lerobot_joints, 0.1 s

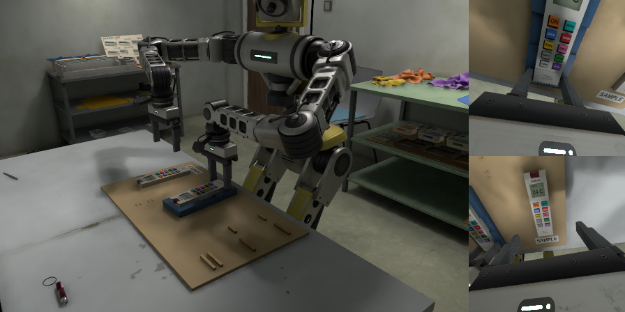R joints 89 47 -99 119 -95 82 -110, 374 -163 837, 0 0 -100, 4 -100 0, 110. L joints 64 25 -89 116 -115 91 92, 318 44 762, -1 0 -100, 4 -100 0, 55. Torso joints 338. Base. Camera 895 872 1250, -56 -74 -38, -79 61 -2
{"right_j1.pos": 89.3, "right_j2.pos": 47.3, "right_j3.pos": -98.7, "right_j4.pos": 118.9, "right_j5.pos": -95.1, "right_j6.pos": 82.4, "right_j7.pos": -110.4, "right_grip.pos": 100, "left_j1.pos": 64.4, "left_j2.pos": 25.4, "left_j3.pos": -88.6, "left_j4.pos": 115.9, "left_j5.pos": -114.7, "left_j6.pos": 91.4, "left_j7.pos": 92.5, "left_grip.pos": 50, "t1.pos": 338.5, "forward.pos": 0.0, "left.pos": 0.0, "turn_left.pos": 0.0}

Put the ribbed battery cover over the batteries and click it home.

{"right_j1.pos": 89.2, "right_j2.pos": 47.2, "right_j3.pos": -98.7, "right_j4.pos": 118.8, "right_j5.pos": -95.2, "right_j6.pos": 82.3, "right_j7.pos": -110.4, "right_grip.pos": 100, "left_j1.pos": 65.1, "left_j2.pos": 25.4, "left_j3.pos": -87.9, "left_j4.pos": 116.6, "left_j5.pos": -113.6, "left_j6.pos": 92.3, "left_j7.pos": 92.9, "left_grip.pos": 50, "t1.pos": 338.5, "forward.pos": -0.1, "left.pos": 0.0, "turn_left.pos": 0.0}
